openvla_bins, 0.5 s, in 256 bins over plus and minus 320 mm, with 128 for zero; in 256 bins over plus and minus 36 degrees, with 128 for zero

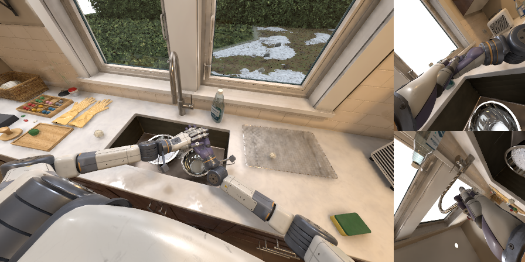R 13 -17 581, -23 -90 -38, -42 -26 87, 29, tips 56 104 74, 27 143 97, 4 153 101, -18 145 98, -39 120 89. L -13 82 658, 52 33 79, -71 68 18, 30, tips 56 -104 75, 27 -144 97, 4 -153 102, -17 -144 99, -39 -121 88. Base. Head 22 48. Camera 1548, 0 -67 -74

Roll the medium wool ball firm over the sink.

128 128 128 128 128 128 77 128 128 128 128 128 128 128 128 128 128 128 128 128 128 128 127 141 117 128 128 128 79 128 128 128 128 128 128 128 128 128 128 129 129 128 128 128 128 128 128 128 128
